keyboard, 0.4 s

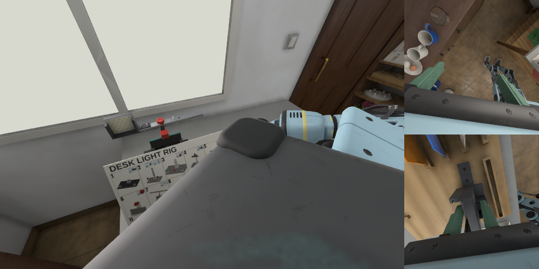R 218 567 408, 1 100 0, 24 0 -97, 36. L -560 226 -228, 0 100 0, 66 0 75, 110. Base. Head -49 43. Camera 1441, 0 68 73, 100 0 0

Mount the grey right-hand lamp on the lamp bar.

R> x36
